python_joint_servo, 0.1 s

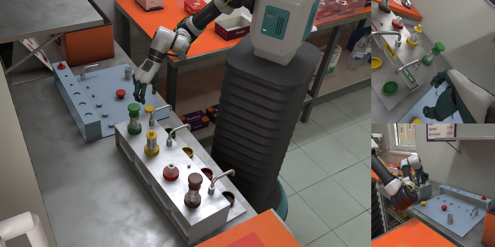R joints -9 41 135 24 -83 32, 384 -326 961, -1 0 -100, 100 -9 0, 55, tips 15 12 124, 24 82 126, 6 82 125, -10 40 66, -21 39 60. Torso joints 395. Base. Camera 1294 336 1834, -66 -35 -67, -53 85 7
arm.servo_j([-0.156, 0.713, 2.348, 0.423, -1.448, 0.555])
arm.gripper.move(0.055)
arm.move_thumb(0.015, 0.012, 0.124)
arm.move_index(0.024, 0.082, 0.126)
arm.move_middle(0.006, 0.082, 0.125)
arm.move_ring(-0.010, 0.040, 0.066)
arm.move_little(-0.021, 0.039, 0.060)
torso.move(0.395)
base.move(0.000, 0.000, 0.000)

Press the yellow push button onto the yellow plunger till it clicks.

arm.servo_j([-0.439, 0.910, 2.332, 0.342, -1.169, 0.802])
arm.move_thumb(0.015, 0.011, 0.124)
